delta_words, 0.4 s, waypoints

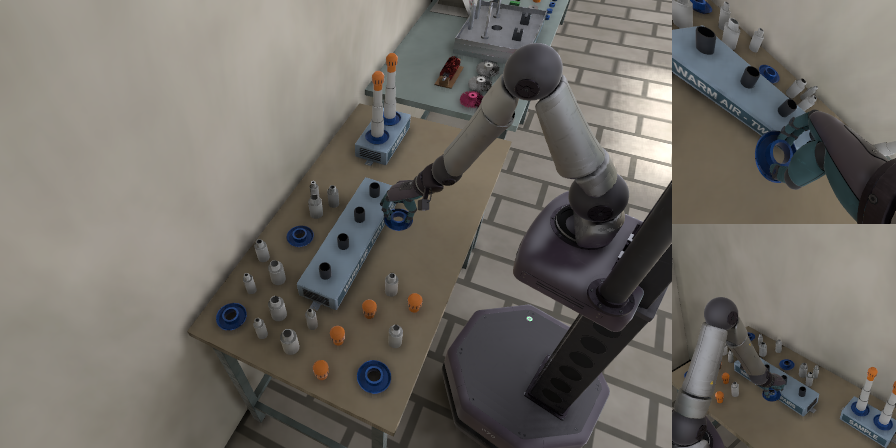R 120 1031 883, 0 100 -1, -92 1 40, 35, tips 15 21 124, 23 71 125, 6 72 125, -10 42 56, -22 41 51. Base. Camera 1884, -4 77 64, 100 6 0

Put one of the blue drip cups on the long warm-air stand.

R left 56 up 39 away 122 cw 11 close 15t504533489i499484495m499484494r500500500l500500500
